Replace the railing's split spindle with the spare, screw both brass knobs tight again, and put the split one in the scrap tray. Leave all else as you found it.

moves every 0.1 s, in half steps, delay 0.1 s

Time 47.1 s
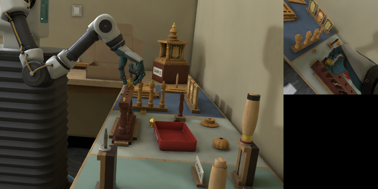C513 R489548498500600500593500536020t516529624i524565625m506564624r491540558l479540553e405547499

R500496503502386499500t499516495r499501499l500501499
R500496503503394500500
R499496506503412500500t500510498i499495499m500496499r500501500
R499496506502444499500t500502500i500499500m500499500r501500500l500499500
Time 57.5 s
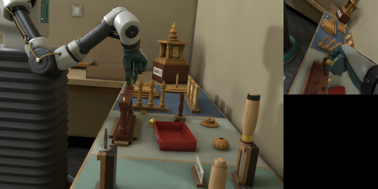C513 R489547498500600500527500596022t515528625i524566626m506565625r490542556l478542551e416534486

R497496503500530500500i500504500m500504500
R497498503500562500500m500502500
R497498503500590500500t500499500m500501500r500499502l500499501
R498496501499608498500r500499504l501497503
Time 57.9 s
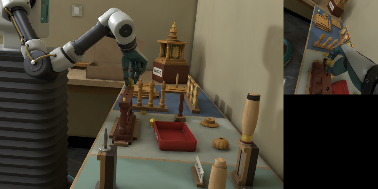C513 R489547499499600500553500585029t515525624i524570625m506569625r490542556l478542551e412536486

R500496503499612498500t500499500l500499504
R500496503500608500500i499500500m500501501r500499506l500499503
R500496503500602500500r500499505
R500498503498598501500r500499505l500501503
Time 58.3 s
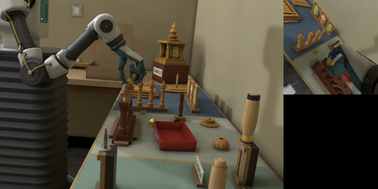C513 R489547498500600501597500526031t515524624i524570625m506570625r490540563l478540555e404546497

R498498504498598501500r500500502l500501503
R498498504498596501500t500505500i500495500m500494500r500500501l501499504
R497496503497592503500
R498496504497576503500t500505500i500494500m500494500
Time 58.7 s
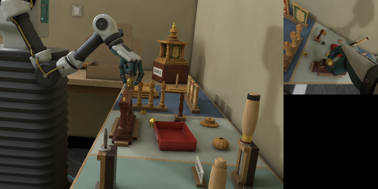C513 R489547498501600501591500460026t515526624i523567626m506567626r490540566l478539559e407549522

R500496503498550501500t501503499i500498499m500498499
Rt502509498i499496499m500495498r500500498l500500498
R498498501498498501500t503516496i499494498m499493497r500500497l501500497
R497496503498470501500t503515496r500500497
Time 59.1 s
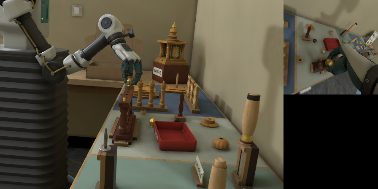C513 R489547498500600501576500435022t514528624i524565625m507564625r490540565l479539559e410546532

R498496501500438500500t502511497i499496499m500495498r500500497l501501497
R498496501500416500500r500500497
R500496503500406500500r500500497l500500498
R500496503500402500500t500513496i500494498r500500497l500500498
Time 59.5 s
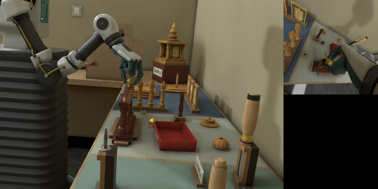C513 R489547498499600500596500473021t516528624i523565625m506564625r490540561l479540555e408548523

R498496504502402499500t500514496i499493498m500494498l500500498
R498496504502402499500t500516495i499493498m500493497r500501498l500501498
R498496504502396499500l500501498
R498496504500388500500r499501498
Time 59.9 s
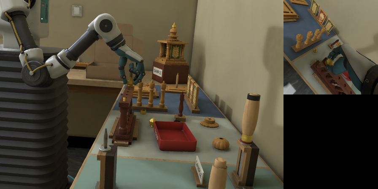C513 R489547498500600499592501539021t515529624i523565625m506564625r491540558l479540553e405546498

R498496504501388502500r499501499l500501499
R498496504503396500500
R498496504503418500500t500508498i500496499m500496499
R497494503502448499500t500501500i500501500m500500501r501500500l500499500
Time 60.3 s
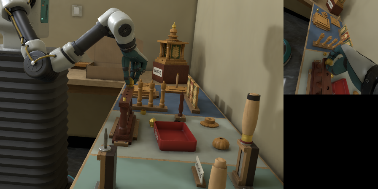C513 R489547498500600500541500591021t515529624i523565625m506564625r490541557l478541551e412537486

Rt500498500i500503500m500502500
R497496503500502500500t500497500i500504500m500504500
R497498503500526500500i500503500
R498498501500552500500
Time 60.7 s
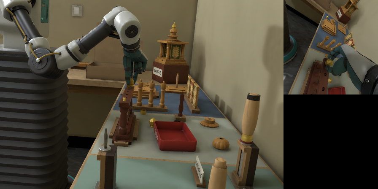C513 R489547499500600500530500595027t515525624i524568625m506567625r491541557l478540551e416534486

R498498501500576500500m500502500r499499502l500500503
R498496501500592500500t500499500r499499506l501499503
R498496504500600500500i500501500l501499506
R498496504499604498500
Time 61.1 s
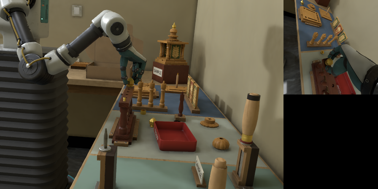C513 R489547498500600500575500566030t515525624i524569625m506570626r490540561l479540554e408540486

R500496503499602498500r500500502l500500503
R500498503498600501500r500500502l500500502
R500498503498600501500r500500502
R498498504498600501500r500500502
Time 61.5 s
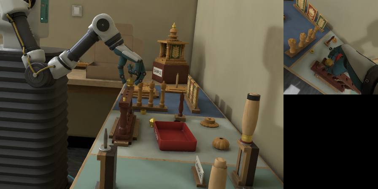C513 R489547498500600501600500502031t514524624i524570625m506570626r490540564l479539559e405548505

R498496504498596501500t501504500i500496500m500494500
R498496504498588501500
R500496503498570501500t500504500i500496500m500494499
R500498503497538503500t500499500i500496500m500499499
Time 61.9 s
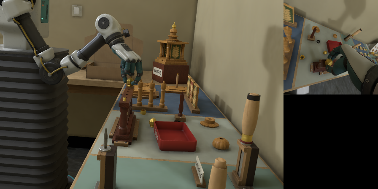C513 R489547498501600501581500441024t515527624i524567625m506565626r490540566l479539559e409547529

Rt501504499i500499500m500497499
R497498503498502501500t502512497i499497499m500494498r500500498l500500498
Rt502514497i499496499r500500497l501500497
R498496504500498500500t502511497r500500497
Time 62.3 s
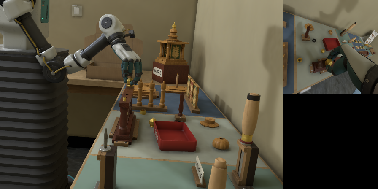C513 R489547498500600500574500433022t515528624i524565625m507564625r490540565l478539558e410546533

R500496503500474500500t502511498i499495499m499493498r500500497l501501497
R498498501500446500500t502511497r500500497
R498498501500422500500t501512497i499494498r500500497l500500498
R498496504500408500500r500501497l500500498
